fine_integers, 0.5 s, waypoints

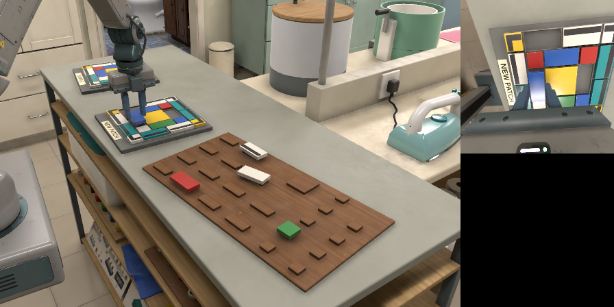R 452 353 47, 0 0 -100, 100 4 0, 31. Base. Camera 158 -732 561, 41 76 -51, 88 -48 0
45247,35342,4739,-21790,-22571,9,3146,0,0,0

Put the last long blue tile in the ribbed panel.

45229,35512,4304,-21822,-22626,75,2149,-20,1,-3
